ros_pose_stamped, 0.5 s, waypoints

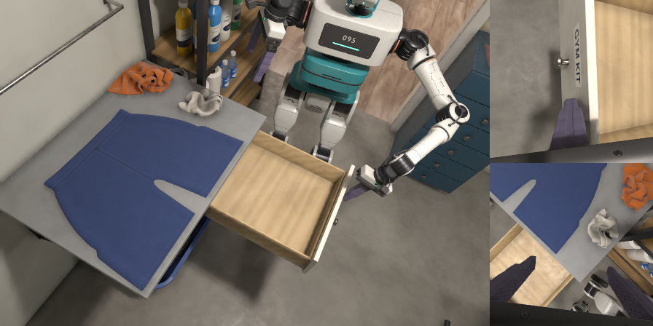R 451 -284 510, 9 -19 -98, -91 -42 0, 128. L 563 185 107, 13 -37 -92, -6 -93 37, 0. Base. Camera 1285 -148 1201, -55 -6 -83, -29 95 12
right_pose: {position: {x: 0.4513, y: -0.2839, z: 0.5101}, orientation: {x: 0.838, y: -0.535, z: 0.089, w: 0.055}}
right_gripper: {position: 0.1280}
left_pose: {position: {x: 0.5630, y: 0.1855, z: 0.1069}, orientation: {x: 0.980, y: -0.019, z: 0.068, w: 0.188}}
left_gripper: {position: 0.0000}
base: {forward: 0.0000, left: 0.0000, turn_left: 0.000}

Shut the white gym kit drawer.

right_pose: {position: {x: 0.4513, y: -0.2841, z: 0.5100}, orientation: {x: 0.838, y: -0.535, z: 0.089, w: 0.055}}
left_pose: {position: {x: 0.5527, y: 0.1332, z: 0.1075}, orientation: {x: 0.975, y: -0.019, z: 0.069, w: 0.209}}
base: {forward: 0.0000, left: -0.0001, turn_left: 0.000}
